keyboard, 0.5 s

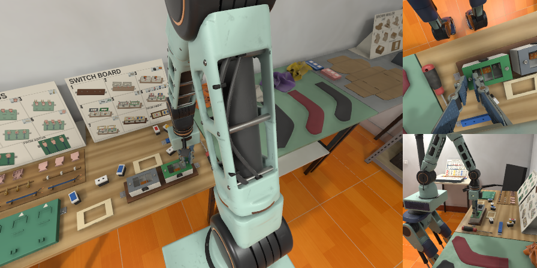R -57 613 392, 0 100 0, -93 1 -37, 15. Base. Camera 687, 0 76 65, 100 0 0

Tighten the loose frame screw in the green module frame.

> q64
